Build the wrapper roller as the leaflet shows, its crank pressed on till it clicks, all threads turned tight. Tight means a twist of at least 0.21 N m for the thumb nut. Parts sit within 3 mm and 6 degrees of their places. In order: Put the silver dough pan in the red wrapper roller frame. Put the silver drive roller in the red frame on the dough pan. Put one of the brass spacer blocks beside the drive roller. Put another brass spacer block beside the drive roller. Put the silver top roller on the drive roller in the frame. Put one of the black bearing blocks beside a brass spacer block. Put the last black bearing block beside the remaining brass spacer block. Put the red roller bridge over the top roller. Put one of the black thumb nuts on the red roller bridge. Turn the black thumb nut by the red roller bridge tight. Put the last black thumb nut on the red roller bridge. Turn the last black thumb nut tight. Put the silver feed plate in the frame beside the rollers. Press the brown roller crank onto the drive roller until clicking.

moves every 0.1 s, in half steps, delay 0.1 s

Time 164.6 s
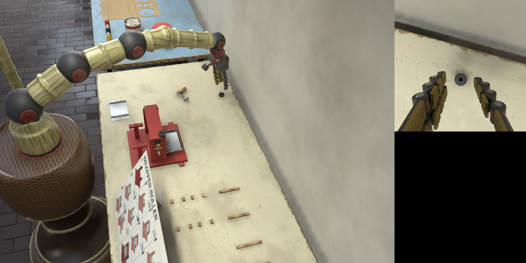C547 R546766585520597513554500416047e447671520

hold
hold
hold
hold
R497494494
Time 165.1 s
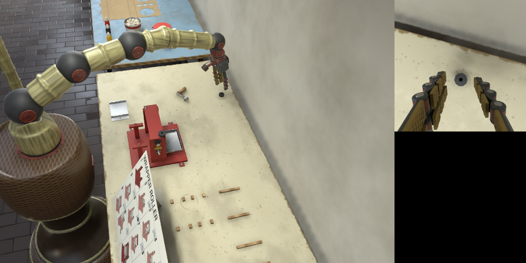C547 R546766585520597513554500416047e447671520

hold
R496496496
hold
hold
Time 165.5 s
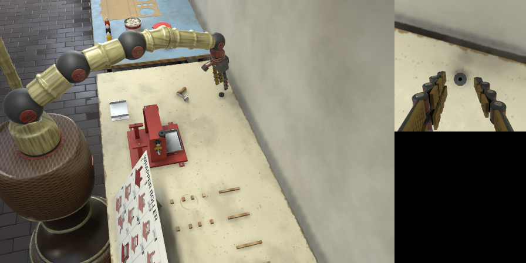C547 R546766585520597513554500416047e447670520

R496504498
R496516498
R496534498
R496546498
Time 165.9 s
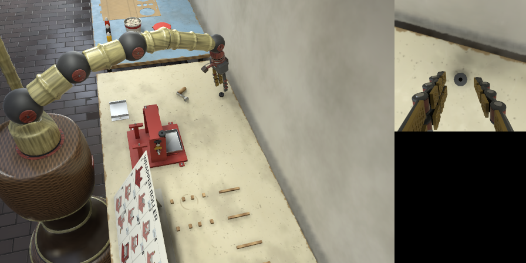C547 R546771585520597513554500416047e447673520

R496548496
R496540496
R496524498
R494514497
